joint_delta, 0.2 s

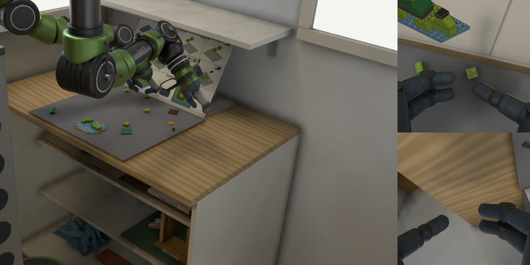R joints -15 -8 102 -48 -99 -45, 472 -248 140, 45 -21 -87, 42 91 0, 35, tips 0 -27 129, 12 26 130, -12 26 130. L joints -12 10 67 28 -48 88, 603 110 39, 40 22 -89, 18 -97 -16, 20, tips 0 19 129, 12 -18 130, -12 -18 130. Torso joints 741. Base. Camera -642 -1063 779, 71 53 -46, 62 -78 8

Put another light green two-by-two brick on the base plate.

R499499501500500500501t500500500i500500500m500500500 L482548424448540535501t500500500i500500500m500500500 B500500500
